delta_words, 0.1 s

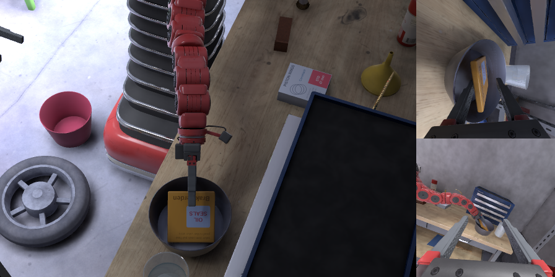R -442 1022 913, 93 9 -35, -30 -32 -90, 80. L -30 1305 682, 0 62 -79, -1 -79 -62, 49. Camera 1383, 1 84 55, 100 -1 0

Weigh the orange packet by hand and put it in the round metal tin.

R right 0 L up 14 away 17 tipaway 0
